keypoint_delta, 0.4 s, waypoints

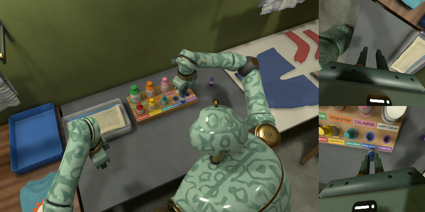R 77 842 712, -3 100 5, 71 -1 71, 14. L -235 776 347, 0 100 1, -59 -1 81, 25. Base. Camera 967, -3 80 60, 100 4 0

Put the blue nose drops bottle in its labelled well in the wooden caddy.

R480504522502501504496501498 L500500500 B500500500
